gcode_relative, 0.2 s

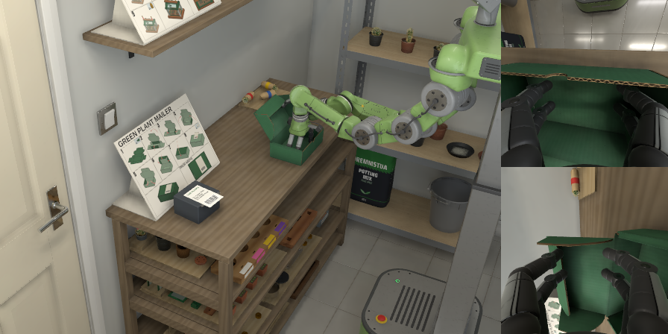R 694 -81 121, 91 -3 -41, -41 1 -91, 58, tips 18 -39 147, 18 35 146, -18 35 147, -18 -36 146. L 604 6 28, 1 -19 -98, 4 98 -19, 96, tips 18 56 146, 18 -56 147, -18 -56 147, -18 56 146. Base. Camera -120 1999 1306, 36 -76 -55, -90 -44 2

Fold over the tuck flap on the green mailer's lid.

T1 G91 G1 X-16.5 Y-0.5 Z10.5 A0.0 B0.9 C0.2 S56.4
T1 M100 (ring) 0.0 -1.2 0.2
T2 G91 G1 X0.0 Y0.0 Z0.0 A0.0 B0.0 C0.0 S95.9
